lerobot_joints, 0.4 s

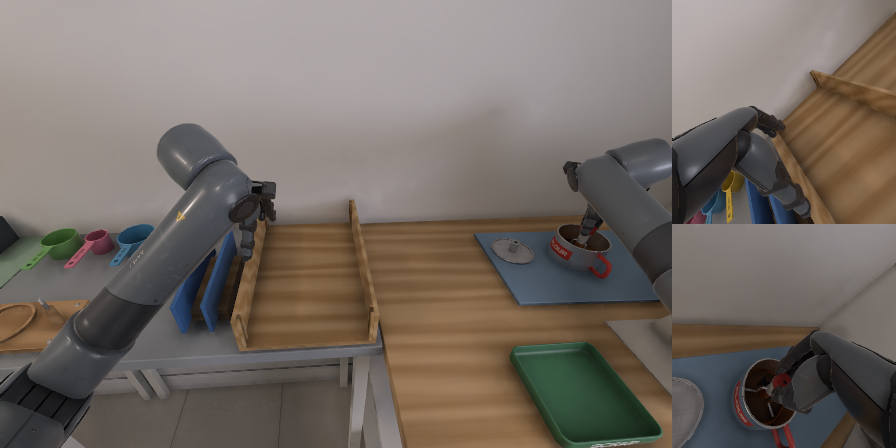R joints 64 46 -36 40 37 -68 43, 763 -505 101, 0 0 -100, 76 -64 0, 17, tips 16 29 123, 25 61 125, 6 63 124, -13 40 60. L joints 36 39 -16 119 34 -103 40, 585 205 161, 0 0 -100, -100 0 0, 96, tips 17 13 122, 29 -106 123, 6 -107 125, -13 -40 67. Torso joints 587. Base. Camera 138 9 517, 81 8 -59, 10 -99 0
{"right_j1.pos": 63.9, "right_j2.pos": 45.9, "right_j3.pos": -35.5, "right_j4.pos": 40.1, "right_j5.pos": 37.2, "right_j6.pos": -67.6, "right_j7.pos": 43.3, "right_grip.pos": 17, "right_thumb_x.pos": 16.4, "right_thumb_y.pos": 28.7, "right_thumb_z.pos": 123.4, "right_index_x.pos": 24.7, "right_index_y.pos": 60.9, "right_index_z.pos": 124.9, "right_middle_x.pos": 5.6, "right_middle_y.pos": 62.9, "right_middle_z.pos": 124.2, "right_ring_x.pos": -13.2, "right_ring_y.pos": 40.2, "right_ring_z.pos": 59.9, "left_j1.pos": 35.7, "left_j2.pos": 39.1, "left_j3.pos": -16.4, "left_j4.pos": 119.4, "left_j5.pos": 34.0, "left_j6.pos": -102.7, "left_j7.pos": 39.8, "left_grip.pos": 100, "left_thumb_x.pos": 16.8, "left_thumb_y.pos": 13.0, "left_thumb_z.pos": 121.8, "left_index_x.pos": 29.1, "left_index_y.pos": -106.0, "left_index_z.pos": 123.5, "left_middle_x.pos": 5.6, "left_middle_y.pos": -106.9, "left_middle_z.pos": 124.6, "left_ring_x.pos": -13.1, "left_ring_y.pos": -40.0, "left_ring_z.pos": 67.2, "t1.pos": 586.5, "forward.pos": 0.0, "left.pos": 0.0, "turn_left.pos": 0.0}

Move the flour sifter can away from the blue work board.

{"right_j1.pos": 64.4, "right_j2.pos": 47.1, "right_j3.pos": -34.6, "right_j4.pos": 42.1, "right_j5.pos": 37.2, "right_j6.pos": -69.8, "right_j7.pos": 43.0, "right_grip.pos": 2, "right_thumb_x.pos": 21.9, "right_thumb_y.pos": 68.1, "right_thumb_z.pos": 104.7, "right_index_x.pos": 22.8, "right_index_y.pos": 40.0, "right_index_z.pos": 116.0, "right_middle_x.pos": 5.6, "right_middle_y.pos": 44.0, "right_middle_z.pos": 115.2, "right_ring_x.pos": -13.3, "right_ring_y.pos": 42.0, "right_ring_z.pos": 56.4, "left_j1.pos": 35.6, "left_j2.pos": 39.1, "left_j3.pos": -16.2, "left_j4.pos": 119.6, "left_j5.pos": 34.0, "left_j6.pos": -102.8, "left_j7.pos": 39.8, "left_grip.pos": 100, "left_thumb_x.pos": 16.8, "left_thumb_y.pos": 7.5, "left_thumb_z.pos": 123.3, "left_index_x.pos": 28.6, "left_index_y.pos": -101.0, "left_index_z.pos": 124.5, "left_middle_x.pos": 5.6, "left_middle_y.pos": -101.4, "left_middle_z.pos": 124.6, "left_ring_x.pos": -13.0, "left_ring_y.pos": -40.0, "left_ring_z.pos": 67.1, "t1.pos": 586.6, "forward.pos": 0.0, "left.pos": 0.0, "turn_left.pos": 0.0}
